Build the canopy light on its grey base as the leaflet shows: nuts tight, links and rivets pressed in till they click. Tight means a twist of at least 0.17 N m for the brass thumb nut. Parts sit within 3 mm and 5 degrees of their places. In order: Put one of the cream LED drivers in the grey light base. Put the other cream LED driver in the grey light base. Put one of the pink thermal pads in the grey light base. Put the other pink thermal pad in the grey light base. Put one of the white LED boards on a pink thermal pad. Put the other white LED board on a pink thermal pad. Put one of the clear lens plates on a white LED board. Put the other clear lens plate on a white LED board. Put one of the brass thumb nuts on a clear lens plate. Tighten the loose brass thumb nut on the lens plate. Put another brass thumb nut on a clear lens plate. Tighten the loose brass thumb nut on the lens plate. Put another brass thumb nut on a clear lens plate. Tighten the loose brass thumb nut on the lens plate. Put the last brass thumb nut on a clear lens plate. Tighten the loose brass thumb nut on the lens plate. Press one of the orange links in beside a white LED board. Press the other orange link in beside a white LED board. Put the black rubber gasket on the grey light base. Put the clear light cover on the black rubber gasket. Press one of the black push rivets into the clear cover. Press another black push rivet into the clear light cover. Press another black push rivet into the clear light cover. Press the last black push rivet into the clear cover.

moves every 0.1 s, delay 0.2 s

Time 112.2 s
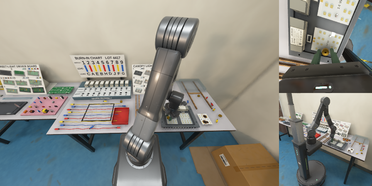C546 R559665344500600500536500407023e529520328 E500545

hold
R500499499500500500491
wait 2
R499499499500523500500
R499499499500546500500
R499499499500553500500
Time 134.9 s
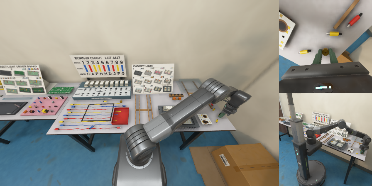C546 R673675354500600500571500570024e591578331 E500545

R484465498500481500500
R479470498500475500500
R476478497500471500500
R474484496499468500500
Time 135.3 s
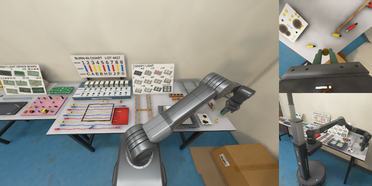C546 R669661354500600500554500584024e585564330 E500545

R472487496499466500500
R471490497500463501500
R470492497500461501500
R468495496500460500500
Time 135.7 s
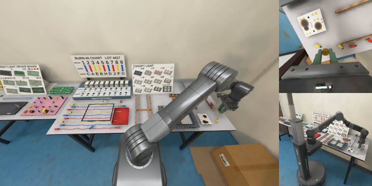C546 R657655353501600500506500600024e577552328 E500545

R467496495500459500500
R466497496500457500500
R465499496500455500500
R464499496499455501500
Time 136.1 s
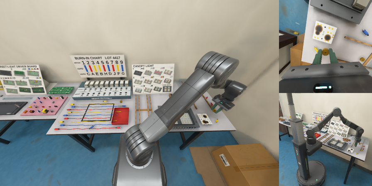C546 R643653351500600500446500584024e568542326 E500545

R464499496499455501500
R464499496500455500500
R464499495500455500500
R464499495500455500500
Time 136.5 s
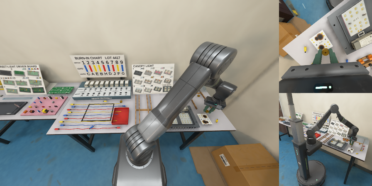C546 R628653350500600500404500529024e559534325 E500545

R465499496500455500500
R465499496500455501500
R464499496500455501500
R464499495500455500500
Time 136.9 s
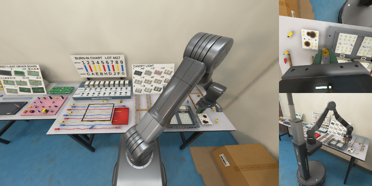C546 R612653348500600500408500461024e551527323 E500545

R465499495500454500500
R465500496500454500500
R464501496500455500500
R464502496500455500500
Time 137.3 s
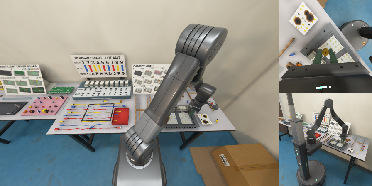C546 R595653346500600500464500407024e542522322 E500545

R465503496500455501500
R465506496500455501500
R467509496500458500500
R476514497500470500500
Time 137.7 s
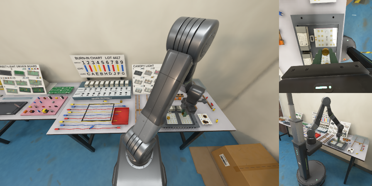C546 R579655345500600500532500405024e534519321 E500545

R486517498500484500500
R494512499500493500500
hold
hold
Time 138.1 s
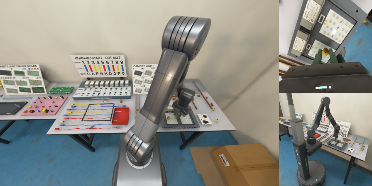C546 R572661344500600499559499419024e534520324 E500545

hold
R500502499
R500506499
R499507499
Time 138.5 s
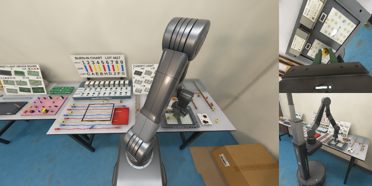C546 R572662344500600500560499420024e535520325 E500545

R499506499
R499504500
hold
hold
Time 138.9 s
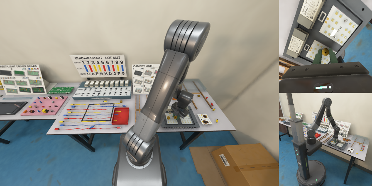C546 R572664343500600500560499420024e536522327 E500545

R500500500500523500500
R500500500500546500500
R500500500500553500500
R499500500500554500500
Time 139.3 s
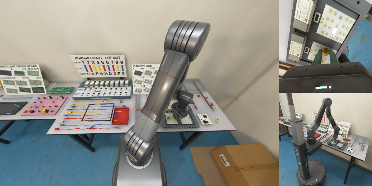C546 R572664344500600499529499404024e537522327 E500545

R499500500500555500500
R499500500500554500500
R499500500500554499500
R500500500500554499500
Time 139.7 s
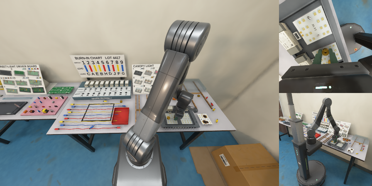C546 R572664344500600500440499420024e537522327 E500545

R500500500500554500500
R500500500501554500500
R500500500501554500500
R500500500500554500500
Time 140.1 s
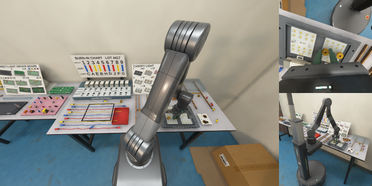C546 R572664344500600500402500481024e537522327 E500545

R500500500500554500500
R500500500500554500500
R500500500500554499500
R500500500500554499500
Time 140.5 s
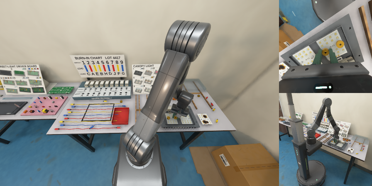C546 R572664344500600500420500560024e537522327 E500545

R500500500500554500500
R500500500500554500500
R500500500500554500500
R500500500500554499500
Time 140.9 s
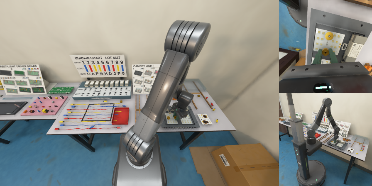C546 R572664344500600500501500600024e537522327 E500545

R500500500500554499500
R500500500500554500500
R500500500500554500500
R500500500500554500500
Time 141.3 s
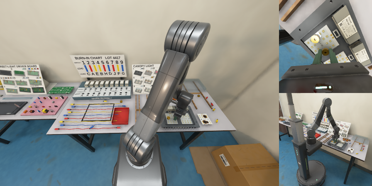C546 R572665344500600500568500574024e537522327 E500545

R500500500500554500500
R500500500500554500500
R500500500500554500500
R500500500500550500510
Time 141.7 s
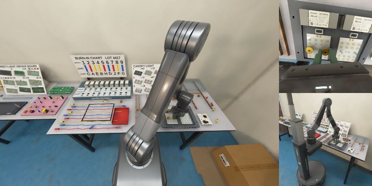C546 R572665344500600500600500499024e537522327 E500545

R500500500500531500507
hold
R499500499500501500500
R499499499500496500500
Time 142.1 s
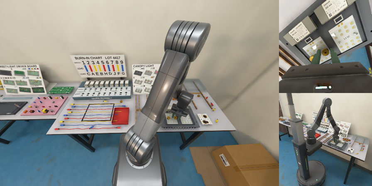C546 R572665344500600500588500452032e537522327 E500545

R499499500500477500500
R499499500500456500500
R499500499500447500500
R499500499500446500500
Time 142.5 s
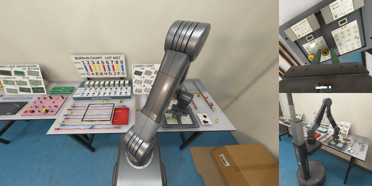C546 R572665344500600500599500486031e537522327 E500545

R499499499500446500500
R499499500500446500500
R499499500500446500500
R499500500500446500500
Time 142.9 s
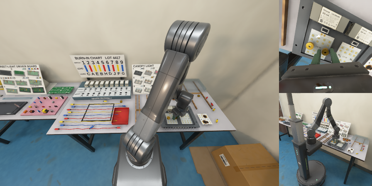C546 R572665344500600500577500564031e537522327 E500545

R499500499500446500500
R499499499500446500500
R499499499500446500500
R499499500500446500500
